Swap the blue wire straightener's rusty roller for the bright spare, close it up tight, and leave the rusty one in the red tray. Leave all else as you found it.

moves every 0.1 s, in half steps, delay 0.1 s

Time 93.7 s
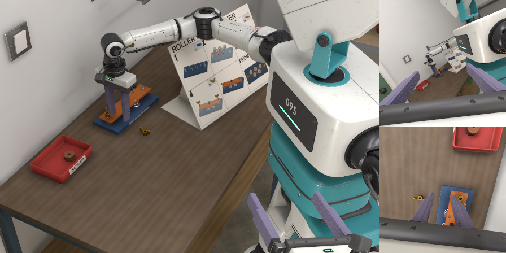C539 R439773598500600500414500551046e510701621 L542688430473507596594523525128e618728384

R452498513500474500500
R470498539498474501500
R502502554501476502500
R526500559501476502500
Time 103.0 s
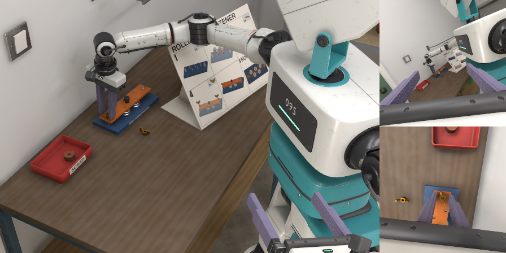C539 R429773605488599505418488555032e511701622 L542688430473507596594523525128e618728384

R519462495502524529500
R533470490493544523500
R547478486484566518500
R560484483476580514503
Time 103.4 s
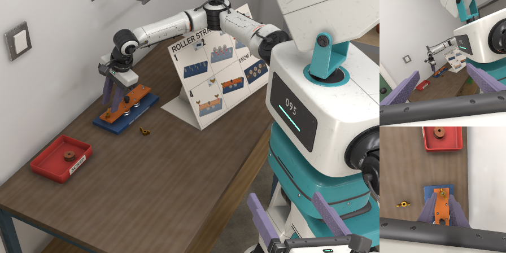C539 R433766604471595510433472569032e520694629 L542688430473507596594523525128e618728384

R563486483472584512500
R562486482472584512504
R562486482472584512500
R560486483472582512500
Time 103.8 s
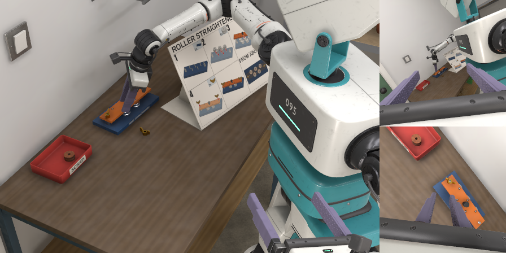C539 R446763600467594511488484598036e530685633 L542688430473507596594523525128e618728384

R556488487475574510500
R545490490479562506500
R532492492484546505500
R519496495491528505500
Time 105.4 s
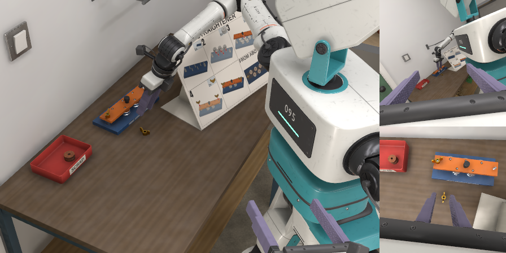C539 R461765596465593513553508584036e538683635 L542694430473507596594523525128e618734384

R500540500e500538500 L500542500e501540502
R500534500e503536500 L500534500e500536497
R500520500e503532500 L500520500e497526492
L500506500
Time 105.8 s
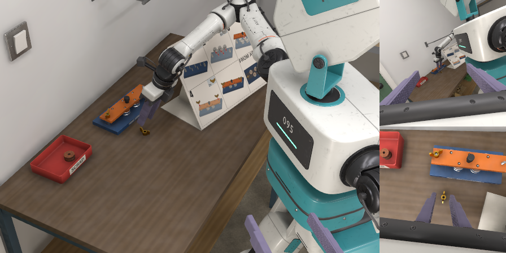C539 R460775596465593513553508584036e538692635 L542704430473507596594523525128e618743384

hold
hold
hold
hold
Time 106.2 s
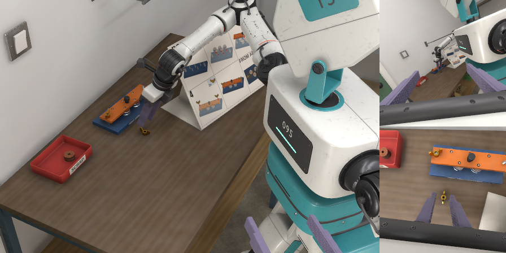C539 R460775596465593513553508584036e539694635 L542705430473507596594523525128e618745384

R500510500497500492500
R500520500494500482497
R498530501492500473500
R500534500489500470500
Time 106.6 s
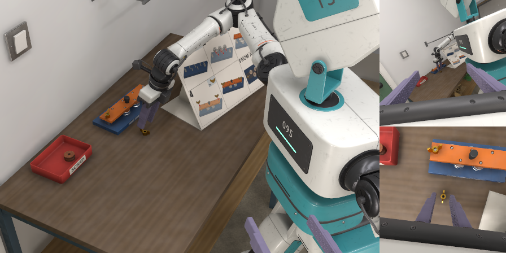C539 R460778596474596510554506584036e536696635 L542705430473507596594523525128e618745384

R500534500488500469497
R500534500488500469495
R500532500493500478500
R500526500496500488500
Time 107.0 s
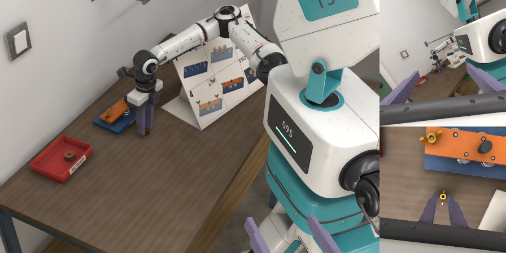C539 R460786596497600501555501584028e528704632 L542705430473507596594523525128e618745384

R500516500498500494500
hold
hold
R500500500501500502472
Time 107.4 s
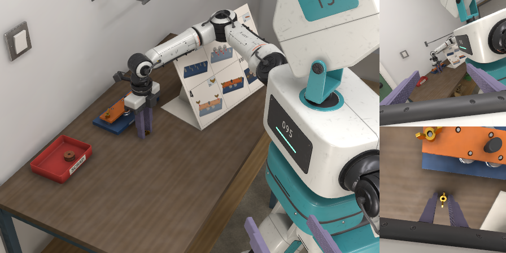C539 R460789596501600500555500584028e525707631 L542705430473507596594523525128e618745384

hold
hold
hold
hold
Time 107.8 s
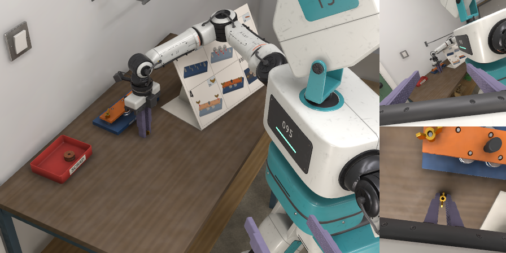C539 R460789596500600500555500584016e525707631 L542705430473507596594523525128e618745384

hold
R500476500
R500448503
R498430517
R497430538
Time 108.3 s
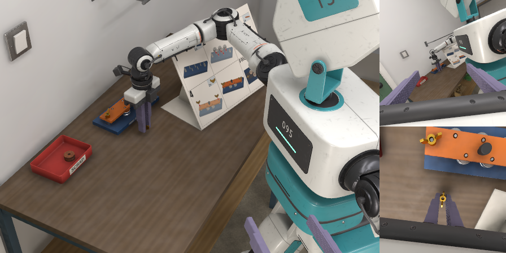C539 R460782597500600500555500584016e526705632 L542705430473507596594523525128e618745384

R494452566
R492482590
R490498603
R491502604500498500500
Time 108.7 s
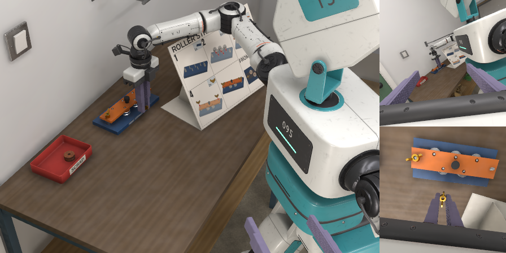C539 R459773612500600500555500584016e530701633 L542705430473507596594523525128e618745384

R491502604
R490500603
R492500593
R494502579
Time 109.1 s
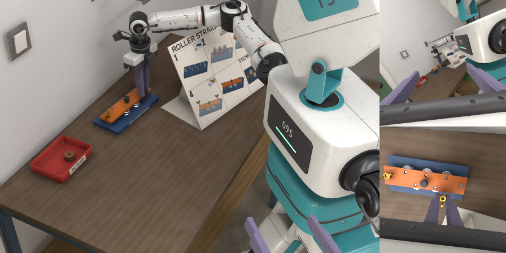C539 R457773635500600499554501584016e532700634 L542705430473507596594523525128e618745384

R493502559
R495500539
R499500521
hold
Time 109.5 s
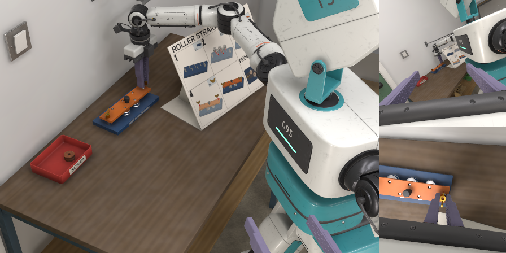C539 R456774647500600499554500584016e530701633 L542705430473507596594523525128e618745384

R500500500
hold
R500500500
R500506500
R500512500
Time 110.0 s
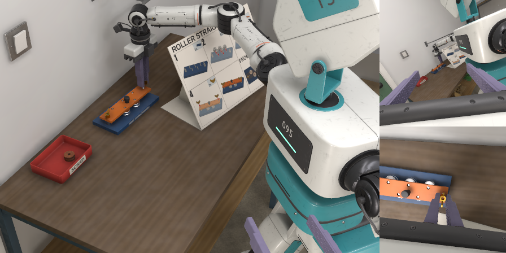C539 R456774647500600500554500584016e530701633 L542705430473507596594523525128e618745384

R500514500
R500510500500506500500
R500506500500546500500
R500504500500588500500
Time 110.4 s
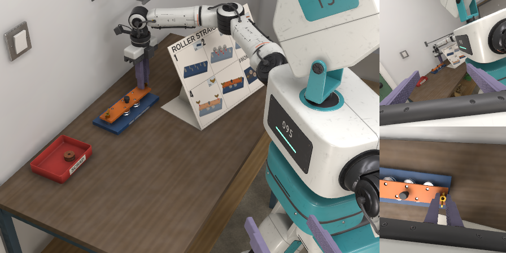C539 R456776647500600500559500581016e530702633 L542705429473507596594523525128e618745384

R500504500500606500500
R500504500502610499500
R500504500502612499500
R500504500500612500500
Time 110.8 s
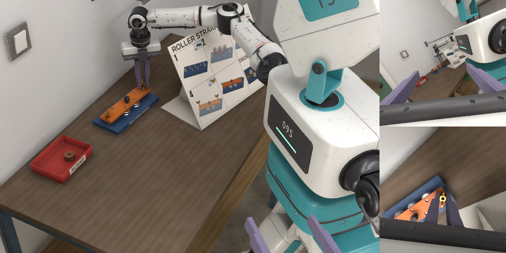C539 R456776647500600500599500515016e529701633 L542705429473507596594523525128e618745384

R503504500500610500500
R503504500500610500500
R503504500500612500500
R503504500500604497500
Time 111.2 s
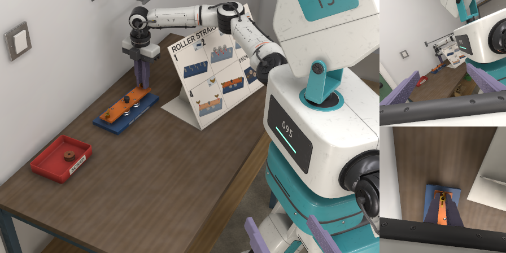C539 R456776647499600500578501437016e530701633 L542705429473507596594523525128e618745384

R503500500500566497500
R504496499
R504494499
hold
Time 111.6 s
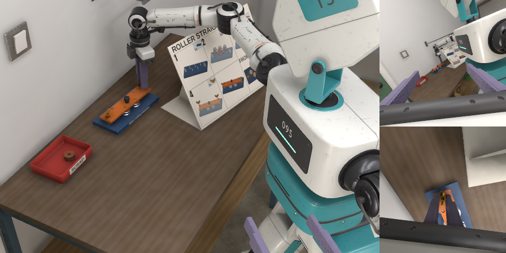C539 R456776647500600501548501412016e530701633 L542705430473507596594523525128e618745384

hold
R502498499500500500500
hold
hold
hold
R500500500
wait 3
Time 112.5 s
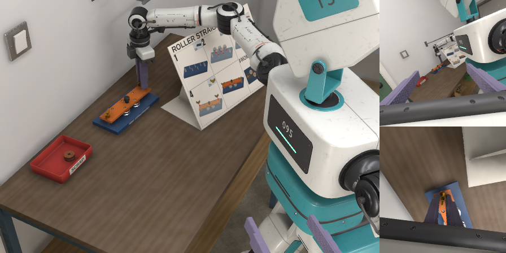C539 R456776647500600501548501412016e529701633 L542705430473507596594523525128e618745384

R500500500500500500530
hold
hold
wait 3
R500496500
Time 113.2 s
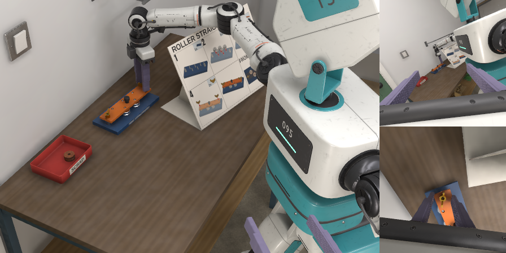C539 R456776647500600501548501412046e529701633 L542705430473507596594523525128e618745384

R502486499
R500478500501500502500
R487482503509502508500
R469490509514498514500
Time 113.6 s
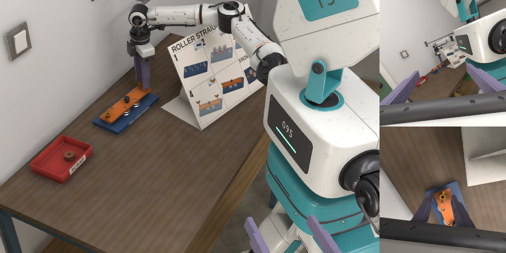C539 R455773647498600502548502412046e530700633 L542705430473507596594523525128e618745384

R449496513510488510500
R441498519505480503500
R464504529503476500500
R494502541503474500500
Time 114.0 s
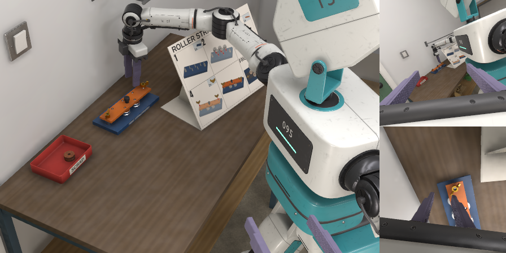C539 R445772650492599507556511418046e525705631 L542705429473507596594523525128e618745384

R524500537502474499500
R544498526504476499500
R557498511504476499500
R558500492503474498500
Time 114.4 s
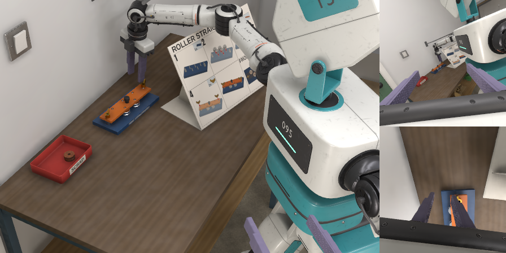C539 R451772657491599508571512430046e528702633 L542705430473507596594523525128e618745384

R538502467502474496500
R511502450501476494500
R479502448500476497500
R456502454500474497500
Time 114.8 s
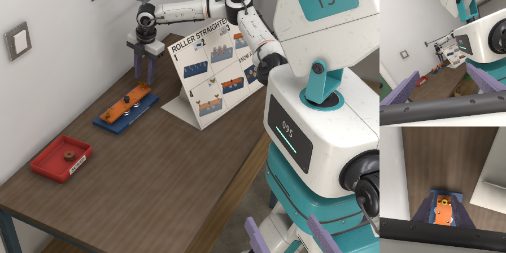C539 R456772650491599509583512445046e536693635 L542705430473507596594523525128e618745384

R440502466500474497500
R438502483499476498500
R453502509500476500500
R475502533501476502500
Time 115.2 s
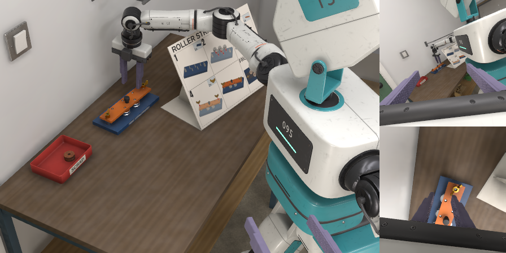C539 R445772644492599507592510462046e526705632 L542705430473507596594523525128e618745384

R506500546502476499500
R530500545502476499500
R547500537503476498500
R553500519503474498500
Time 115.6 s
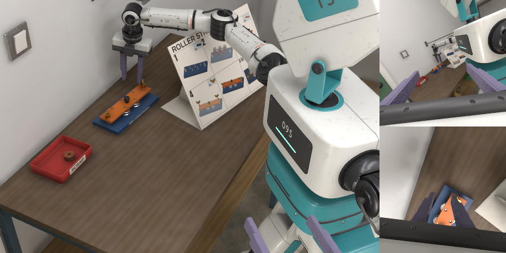C539 R447773653492600506597509480046e524706631 L542705429473507596594523525128e618745384

R544500488503474498500
R531500458500476497500
R503502439499476496500
R480502437499476496500
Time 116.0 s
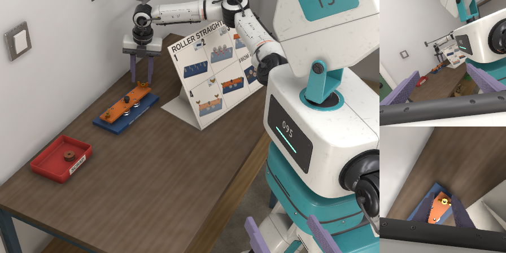C539 R455773649492599507600508498046e533695634 L542705430473507596594523525128e618745384

R464502445499474496500
R455502462500474497500
R455502492499476498500
R466502525499476498500
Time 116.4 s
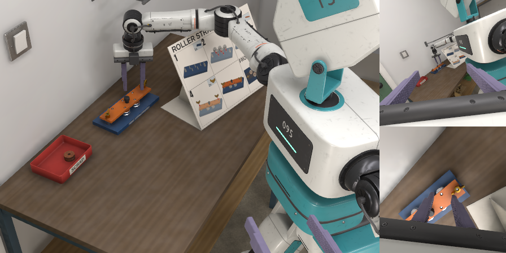C539 R447773639494600505598505518046e527703632 L542705430473507596594523525128e618745384

R489502547500476497500
R509502554502476499500
R527500550502476499500
R539500536500474497500
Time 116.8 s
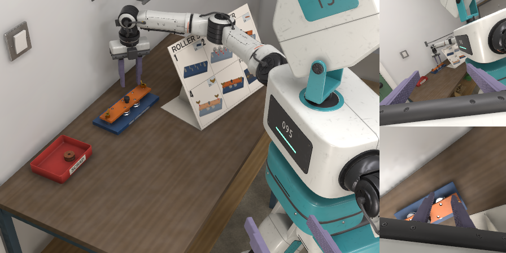C539 R446773648495600504593503536046e522709630 L542705429473507596594523525128e618745384

R545500508502474496500
R544500472500474497500
R532500444500476497500
R515500432500476497500
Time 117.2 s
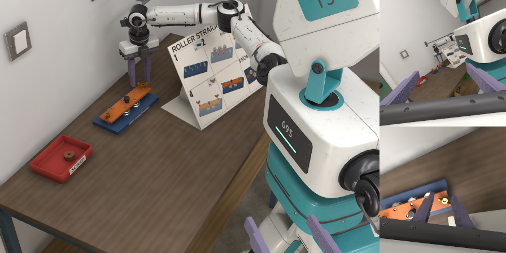C539 R454773647496600504585501553046e530699633 L542705430473507596594523525128e618745384

R492502435499476498500
R476502450500476500500
R461502477500474500500
R459500510499474498500
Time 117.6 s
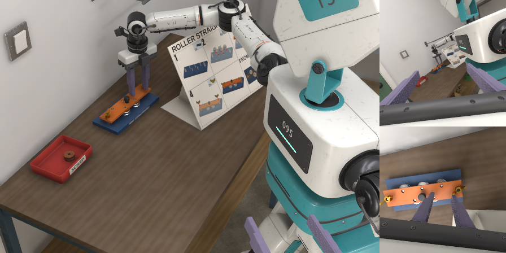C539 R452774635496600504573500568046e530699633 L542705430473507596594523525128e618745384

R468500540499476498500
R482502555500476500500
R502502554500476500500
R522500544502474499500
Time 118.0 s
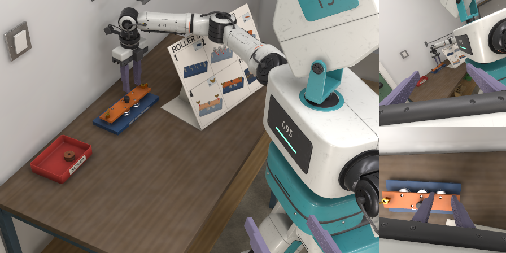C539 R447774643497600502559500580046e523708630 L542705429473507596594523525128e618745384

R541500523503474498500
R553500493500476497500
R554500462498476497500e545440515
R546500446496476495500e536464510
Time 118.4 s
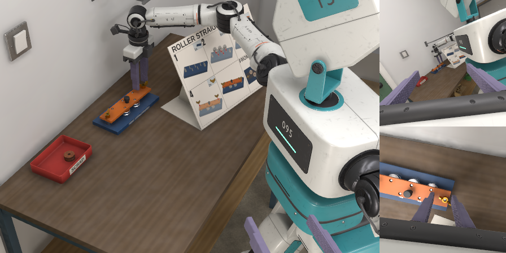C539 R455774645498600502543499590046e529700633 L542705430473507596594523525128e618745384

R524500440496476495500e515484503
R499500450498476497500
R474502467499474498500
R457500494499474498500
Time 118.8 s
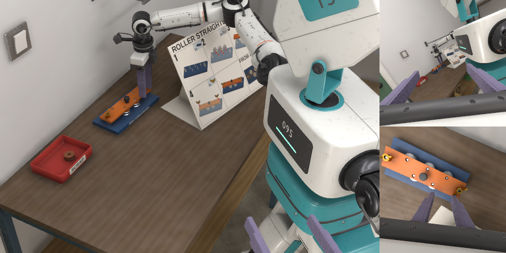C539 R458774634500600501525499597046e533695634 L542705430473507596594523525128e618745384

R451502521497476500500
R457502539498476501500
R480502549501474502500
R504500547501474502500
